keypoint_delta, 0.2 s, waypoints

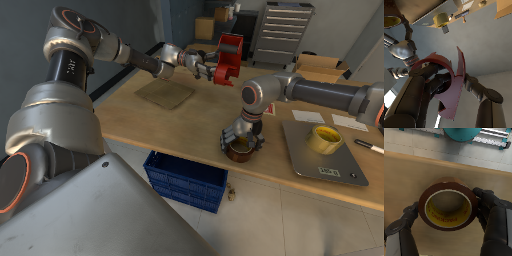R 176 465 360, 0 100 0, -100 0 7, 105, tips 0 -63 145, 23 56 146, 0 59 146, -23 59 147. L 114 264 568, 87 1 -49, 45 -42 79, 16, tips 0 35 144, 23 -10 147, 0 1 144, -23 -9 147. Base. Camera 495, 0 71 70, 100 0 0

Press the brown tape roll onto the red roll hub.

R500500500496499500505499500t500503500i500494500m500502500r500495500 L500500500494506488507493511t500461485i500524487m500515491r500527485 B500500500
